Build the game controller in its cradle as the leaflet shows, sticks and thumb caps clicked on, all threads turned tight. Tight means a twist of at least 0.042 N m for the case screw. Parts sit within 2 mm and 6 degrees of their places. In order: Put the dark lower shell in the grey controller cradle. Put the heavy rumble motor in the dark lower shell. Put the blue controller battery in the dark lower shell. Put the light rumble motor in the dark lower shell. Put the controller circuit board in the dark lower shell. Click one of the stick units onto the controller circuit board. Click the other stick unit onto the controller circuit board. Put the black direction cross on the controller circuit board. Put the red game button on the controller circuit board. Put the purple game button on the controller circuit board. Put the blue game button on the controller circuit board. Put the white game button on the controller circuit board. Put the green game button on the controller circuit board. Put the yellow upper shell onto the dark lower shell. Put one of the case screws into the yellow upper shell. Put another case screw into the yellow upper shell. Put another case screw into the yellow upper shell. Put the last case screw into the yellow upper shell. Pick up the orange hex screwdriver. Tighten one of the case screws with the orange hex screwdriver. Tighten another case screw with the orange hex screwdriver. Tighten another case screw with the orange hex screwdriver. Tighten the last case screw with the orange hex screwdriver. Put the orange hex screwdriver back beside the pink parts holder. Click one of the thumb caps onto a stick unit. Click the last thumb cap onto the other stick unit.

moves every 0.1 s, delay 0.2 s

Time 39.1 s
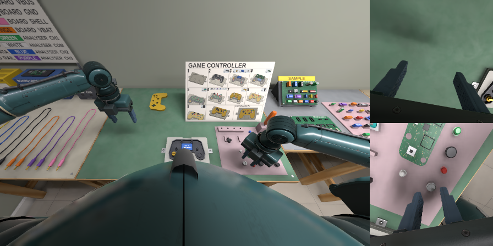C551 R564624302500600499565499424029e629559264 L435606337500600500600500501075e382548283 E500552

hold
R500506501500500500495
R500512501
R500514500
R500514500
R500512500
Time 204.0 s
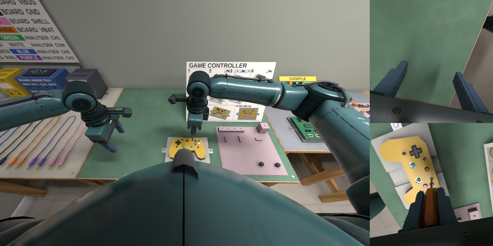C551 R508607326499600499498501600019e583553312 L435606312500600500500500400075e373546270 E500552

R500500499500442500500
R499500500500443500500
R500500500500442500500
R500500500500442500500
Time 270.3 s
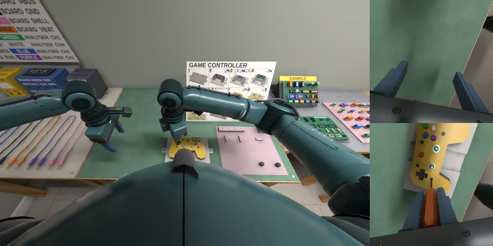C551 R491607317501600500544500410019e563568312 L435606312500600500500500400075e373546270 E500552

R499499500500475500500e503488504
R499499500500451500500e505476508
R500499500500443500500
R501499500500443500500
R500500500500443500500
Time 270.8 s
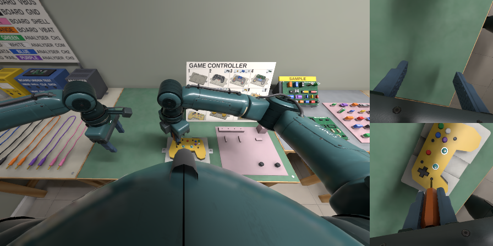C551 R490607317501600501574500432019e564563313 L435606312500600500500500400075e373546270 E500552

R500500500500443500500e503489503
R500500500500443500500
R500499500500442500500
R500499500500442500500
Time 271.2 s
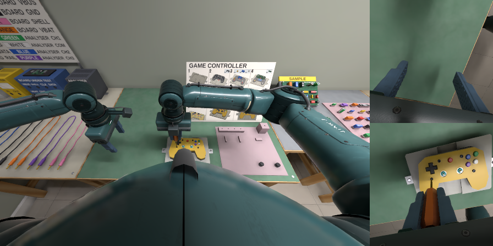C551 R491607317500600501599500512019e566558315 L435606312500600500500500400075e373546270 E500552

R500500500500443500500
R500500500500443500500e502491502
R499500500501442500500
R500500500501442500500
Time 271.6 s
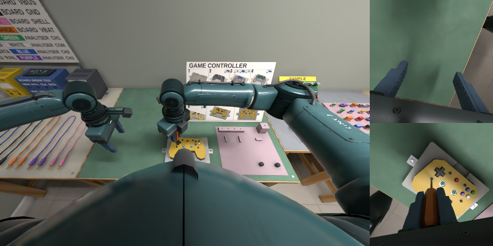C551 R491607317499600500555501584019e566554316 L435606312500600500500500400075e373546270 E500552

R500500500500443500500
R500499500500443500500
R500500500500442500500
R500500500500442500500
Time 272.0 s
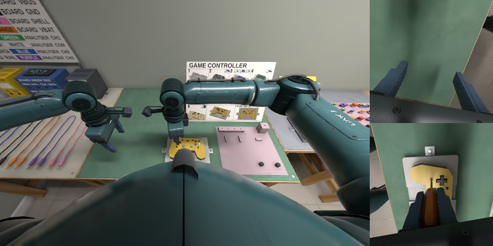C551 R490607317499600499471501596019e566551316 L435606312500600500500500400075e373546270 E500552

R500499500500443500500
R500499500501443501500
R500500500501442501500
R500500500500442500500
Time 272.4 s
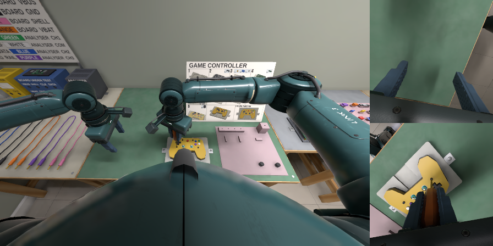C551 R491607317500600498408501539019e566549317 L435606312500600500500500400075e373546270 E500552

R500500500500443500500
R500500500501442500500
R501500500501446500500
R500499500500467500500
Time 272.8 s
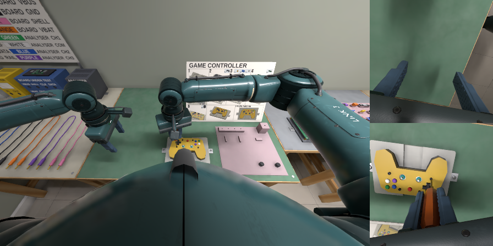C551 R491607317500600498411499455019e565547317 L435606312500600500500500400075e373546270 E500552

R500500500500489500500
R500500500500498500500
hold
hold
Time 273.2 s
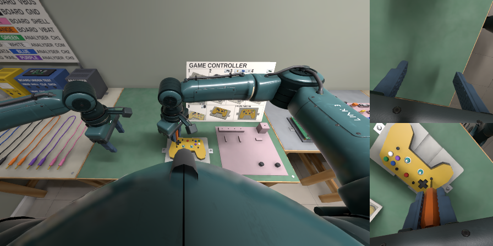C551 R491607317501600499445500417019e565546317 L435606312500600500500500400075e373546270 E500552

R500502500
R500504500
R500505500
R500505500500504500500
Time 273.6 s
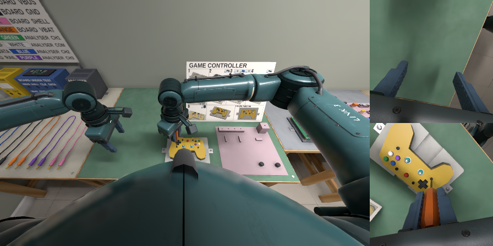C551 R491607317501600499445499417019e565547317 L435606312500600500500500400075e373546270 E500552

R500503500500523500500e500500500
R500502500500543500500
R500502500500553500500
R500502500500555500500
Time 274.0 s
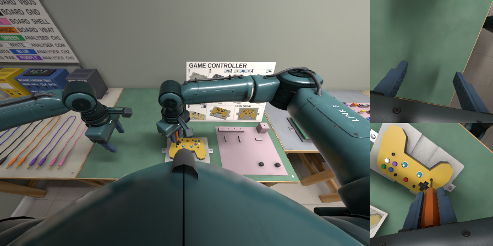C551 R491608317501600499427500432019e565547317 L435606312500600500500500400075e373546270 E500552

R500502500499555500500
R500502501499555500500e502505499
R500502500500556500500
R500502500500556500500
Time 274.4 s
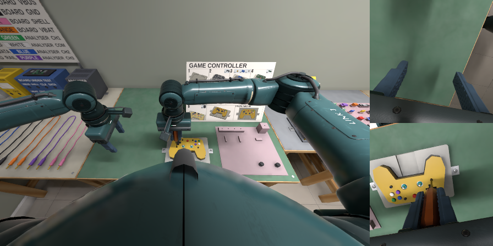C551 R491608317500600498400500507019e566550317 L435606312500600500500500400075e373546270 E500552

R500502500500555500500
R500502500500555500500
R500502500500555500500e501505499
R500502501499556501500
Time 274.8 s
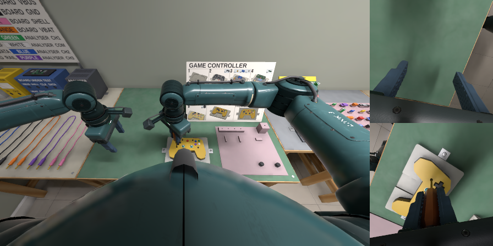C551 R490608317499600499438501578019e566552316 L435606312500600500500500400075e373546270 E500552

R500502501499555501500
R500502500500555500500
R500502500500555500500
R500502500500556500500
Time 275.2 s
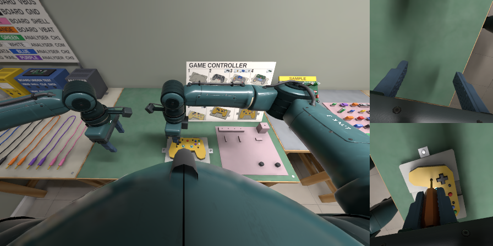C551 R491608317498600499516501599019e567555315 L435606312500600500500500400075e373546270 E500552

R500502500500556500500e499507498
R500502501499556500500
R500502501499555500500
R500502500500555500500
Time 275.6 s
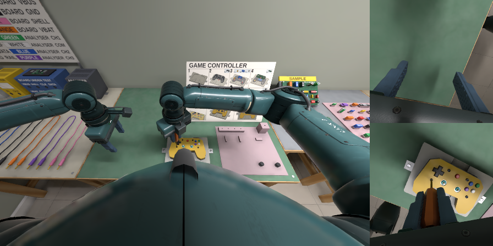C551 R491608317499600500589501546019e566560314 L435606312500600500500500400075e373546270 E500552

R500502500500556500500
R500502500500557500500
R500502500500557501500e500505498
R500502500500553501500e501497501
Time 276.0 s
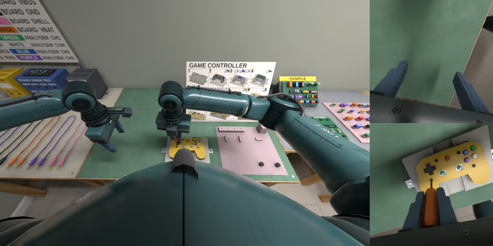C551 R490608317501600501594500467019e564565312 L435606312500600500500500400075e373546270 E500552

R500502500500534500500
R500502501500514500500
hold
hold
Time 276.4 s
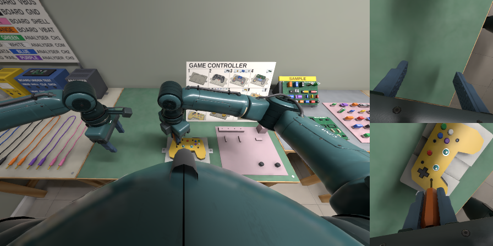C551 R491608317501600501568500427019e564564313 L435606312500600500500500400075e373546270 E500552

R500501500500492500500
R500501500500484500500
R500501500500488501500
R500500500500495501500
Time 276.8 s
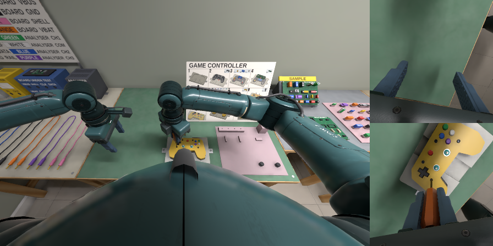C551 R491608317501600500574500433019e564564313 L435606312500600500500500400075e373546270 E500552

R500498500
R500496500
hold
hold
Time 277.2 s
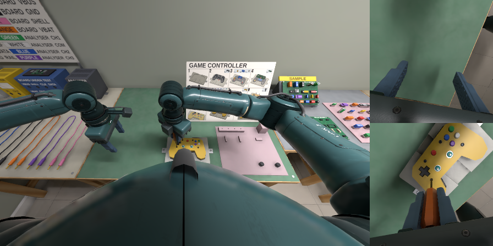C551 R491608317500600500579500439019e565563313 L435606312500600500500500400075e373546270 E500552

hold
R501490501
R505481502e504480506
R520481506500497499500e520474505
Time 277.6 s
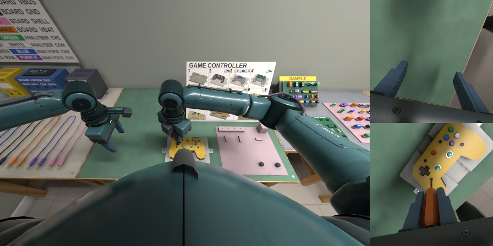C551 R491607317500600500579500438019e565563313 L435606312500600500500500400075e373546270 E500552

R537485510500494500500e536482498
R549491512500490500500
R554497514500488500500
R555500514499485499500
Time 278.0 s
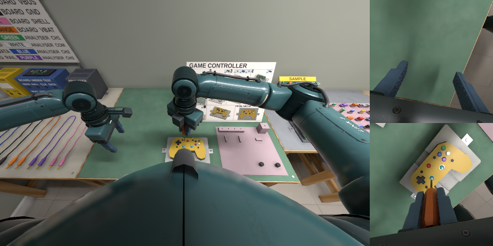C551 R502600321500600501583501444019e574555314 L435606312500600500500500400075e373546270 E500552

R555500514500483499500
R555499515500482500500
R555499515500481500500
R555500514500480499500
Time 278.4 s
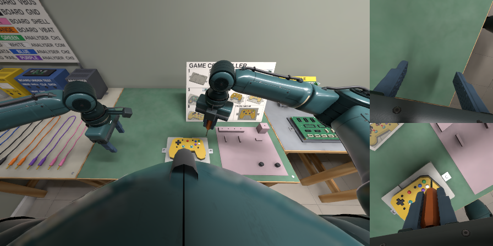C551 R526599327500600501594501465019e595553306 L435606312500600500500500400075e373546270 E500552

R555500514500479499500
R554499515500479499500e529490473
R555499515500480500500e525489474
R555499514500481500500e521492475
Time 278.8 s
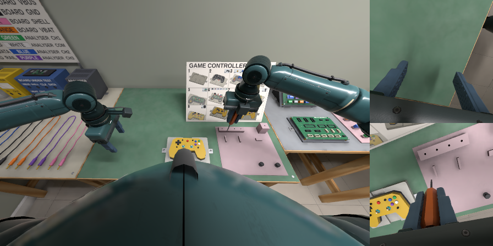C551 R550599334499600500600501494019e612550295 L435606312500600500500500400075e373546270 E500552

R555500514500482499500e517493478
R555500514500483499500e513497481
R554499514501485500500
R551500513501488500500
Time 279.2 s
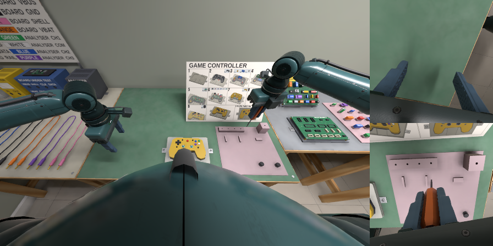C551 R574599341499600500598501522019e622546284 L435606312500600500500500400075e373546270 E500552

R546500512500491499500
R532504508500494499500
R517508505
R507507502
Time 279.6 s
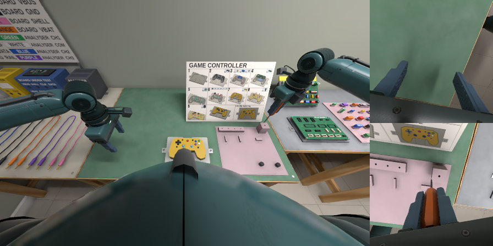C551 R595599347499600500593501538019e625545278 L435606312500600500500500400075e373546270 E500552

hold
hold
hold
hold
R500505499
